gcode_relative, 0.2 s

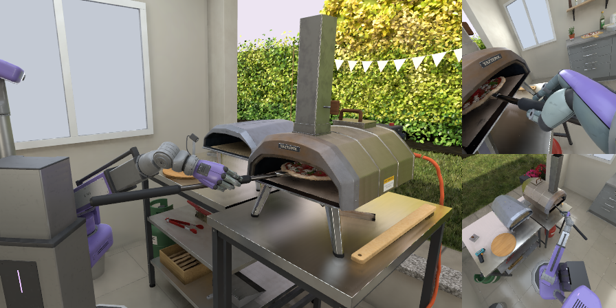R -165 -700 208, 50 -69 -51, -77 -63 9, 18, tips 18 26 122, 21 60 122, 3 57 123, -12 45 115, -23 34 96. Camera -1055 -758 503, 97 8 -23, 8 -100 0

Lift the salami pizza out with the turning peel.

G91 G1 X-21.0 Y33.3 Z-0.3 A-0.4 B-0.2 C-3.1 S3.0
